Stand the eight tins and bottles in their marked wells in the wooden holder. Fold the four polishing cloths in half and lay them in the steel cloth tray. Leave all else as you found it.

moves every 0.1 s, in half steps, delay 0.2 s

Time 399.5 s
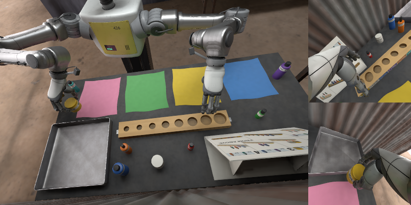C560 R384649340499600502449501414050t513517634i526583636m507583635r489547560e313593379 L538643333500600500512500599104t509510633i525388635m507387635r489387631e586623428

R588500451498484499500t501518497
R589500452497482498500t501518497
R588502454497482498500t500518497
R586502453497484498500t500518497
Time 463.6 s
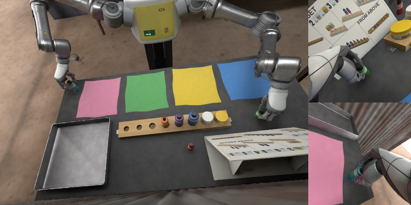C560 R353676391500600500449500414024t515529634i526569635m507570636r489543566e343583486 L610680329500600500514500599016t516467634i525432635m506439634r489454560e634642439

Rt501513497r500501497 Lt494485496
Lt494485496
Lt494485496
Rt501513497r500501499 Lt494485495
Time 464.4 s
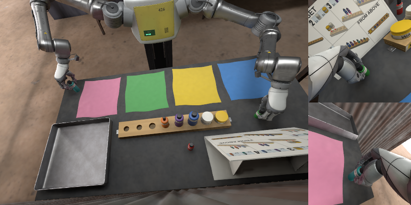C560 R353676391500600500449500414024t515529634i526569635m507570636r489545561e343583486 L610680329500600500514500599016t516467634i525432635m506439634r489454560e634642439

Lt494485495
Lt494486496
Lt494486496
Lt494485496
R502492501 Lt494485495
R502482501 Lt494485495
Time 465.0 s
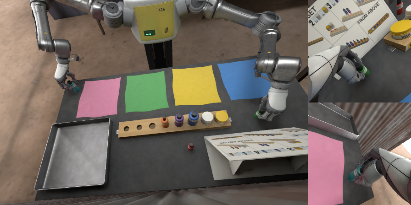C560 R353676391500600500449500414024t515529634i526569635m507570636r489546560e343583486 L610680329500600500514500599016t516467634i525432635m506439634r489454560e634642439

R502468501 Lt494485495
R504458501 Lt494485495
R516454494498498499500 Lt494485495
R532456486498496499500 Lt494485495
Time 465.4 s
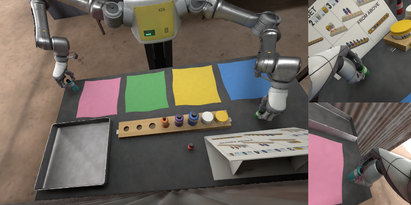C560 R353671391499600500449500414024t515530634i526569635m507570636r489546560e344583488 L610680329500600500514500599015t516467634i525432635m506439634r489454560e634642439

R553466476500492500500t502514496i499494498 Lt494485496
R571478469500490500500t502515496i499493498m499492497 Lt494485496
R582486462500488500500t502517496m499491497 Lt494485495
R589490460500488500500t502517496i499492498 Lt494485495
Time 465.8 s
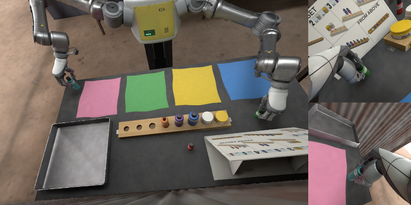C560 R362663387500600500452500412024t515530634i526569635m507570636r489546560e343583487 L610680329500600500514500599016t516467634i525432635m506439634r489454560e634642439

R593492458500488500500t502517495 Lt494485495
R593492458500486500500t502517495 Lt494485495
R592492459500486500500 Lt494485495
R593492460498486499500 Lt494485495
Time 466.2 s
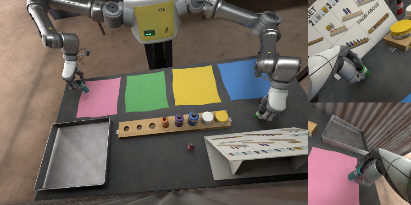C560 R381661377500600500460500408023t515530634i526569635m506570636r489546560e340586470 L610680329500600500514499599015t516467634i525432635m506439634r489454560e634642439

R593492460498488499500e511516386 Lt494485495
R593492458500488500500 Lt494485495
R593490458500486500500 Lt494485495
R592492459498486499500 Lt494485495
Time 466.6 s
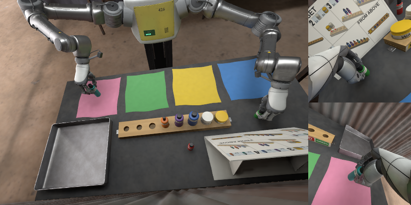C560 R401660368500600500469499405023t515530634i526569635m506570636r489546560e340590447 L610680329500600500514500599015t516467634i525432635m506439634r489454560e634642439

R592492459498488499500 Lt494485496
R592492459498488499500 Lt494485496
R592492459500486500500e557506404 Lt494485495
R592492459500486500500 Lt494485495
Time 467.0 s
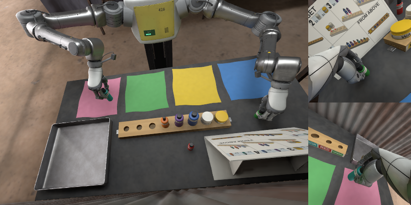C560 R422658358500600500479500402023t515530634i526569635m506570636r489546560e347593423 L610680329500600500514500599016t516467634i525432635m506439634r489454560e634642439

R592492459498486499500 Lt494485495
R592492459498488499500 Lt494485495
R587492459498488499500 Lt494485495
R581492457498488499500 Lt494485495
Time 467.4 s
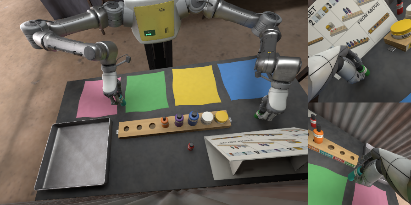C560 R442657349500600500489500401023t515530634i526569635m506570636r489546560e360595403 L611680329500600500514500599015t516467634i525432635m506439634r489454560e634642439

R574496454498488499500 Lt494485495
R564498450498490499500 Lt494485495
R557500447497492498500 Lt494485495
R551502445497492498500 Lt494485495
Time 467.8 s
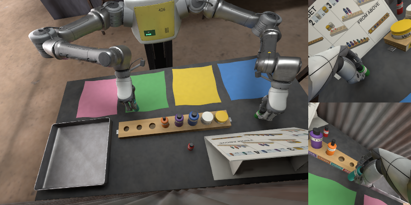C560 R460656339499600500497500400023t515530634i526569635m506570636r489546560e375597389 L611680329500600500514500599015t516467634i525432635m506439634r489454560e634642439

R547504447498492499500 Lt494485495
R544506448498492499500t502517495 Lt494485495
R536510455498494499500t502517495 Lt494485496
R527514468498496499500t502517495m500490496 Lt494485496
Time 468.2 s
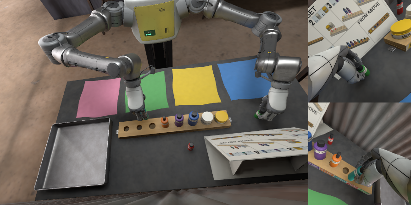C560 R472657326500600500503500400023t515530634i526569635m506570636r489546560e386599382 L611680329500600500514500599015t516467634i525432635m506439634r489454560e634642439

R514520480t502516495 Lt494485495
R504524491497498498500t502517495 Lt494485495i499511497
R498524499t502517495 Lt494485495
R496520502t502517495 Lt494485495
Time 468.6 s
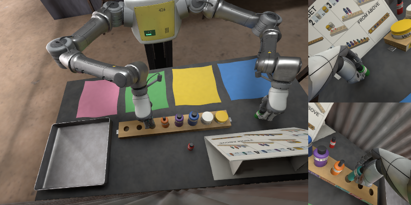C560 R477660320500600500506500400023t515530634i526569635m507570636r489546560e394602377 L611680329500600500514500599016t516467634i525432635m506439634r489454560e634641439

R496514502t502517495 Lt494486495
R499508502t502517495 Lt494486495
R499502502t502517495 Lt494486496
Rt502517495 Lt494486496
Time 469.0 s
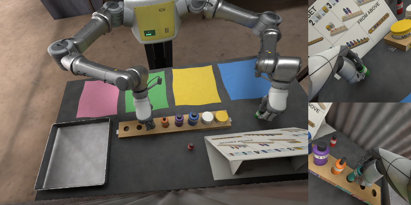C560 R477665319500600499507499400023t515530634i526569635m507570636r489546560e394605377 L611680329500600500514500599015t516467633i526432635m506439634r489454560e634641439

R496498502t502517495 Lt494486496
Lt494486496
Lt494486496
Lt494486495
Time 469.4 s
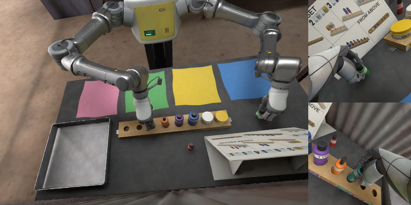C560 R477666319500600499507499400023t515530634i526569635m507570636r489546560e394605377 L611680329500600500514500599015t516467634i526432635m506439634r489454560e634641439

Lt494485495
R496498502 Lt494486495
Lt494486496
Lt494486496
R498496503 Lt494486496
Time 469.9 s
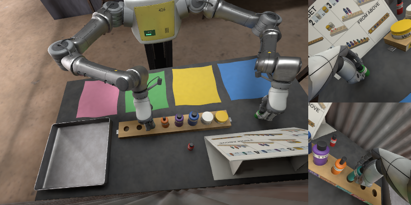C560 R477666319500600499507499400023t515530634i526569635m507570636r489546560e394605377 L611680329500600500514500599015t516467633i526432635m506439634r489454560e634641439

Lt494486496
R498498503 Lt494486496
Lt494486496
R497500505 Lt494486496
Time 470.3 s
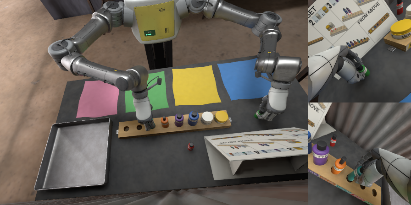C560 R477666320500600499507499400023t515530634i526569635m507570636r489546560e393605377 L611680329500600500514500599015t516467634i526432635m506439634r489454560e634641439

R495502504 Lt494486496
R495504504 Lt494486496
R498506503 Lt494486496
R498508503 Lt494486495
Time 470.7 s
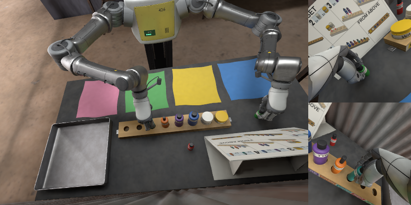C560 R477666320500600499507499400023t515530634i526569635m507570636r489546560e393605377 L611680329500600500514500599015t516467634i526432635m506439634r489454560e634641439

R498510503 Lt494486495
R499510502 Lt494486496i497511496
R499510502 Lt494486496
R496512502 Lt494486496
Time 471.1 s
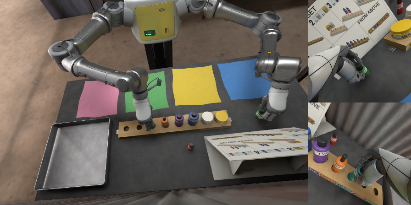C560 R477668320500600499507499400023t515530634i526569635m507570636r489546560e393607377 L611680329500600500514500599015t516467634i526432635m506439634r489454560e634641439

R498512503 Lt494485495
R498510503 Lt494485495
R499508502 Lt494485495
Lt494486496
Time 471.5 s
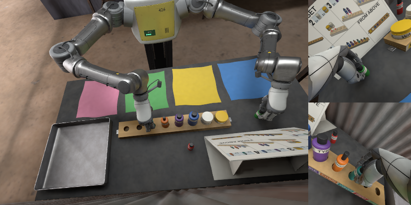C560 R477672320500600499507499400023t515530634i526569635m507570636r489546560e393608377 L611680329500600500514500599016t516467634i525432635m506439634r489454560e634641439

Lt494486496
Lt494486496
Lt494485495
Lt494485495
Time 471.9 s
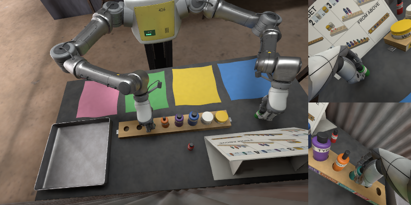C560 R477673320500600499507499400023t515530634i526569635m507570636r489546560e393609377 L611680329500600500514500599016t516467634i525432635m506439634r489454560e634641439

Rt501508498i499496499m500495498 Lt494485495
Rt500501500i500499500m500499500 Lt494486496
Rt500499500i500501500m500501500 Lt494486496
Ri500501500 Lt494486496
R498500503i500501500m500501500 Lt494485495
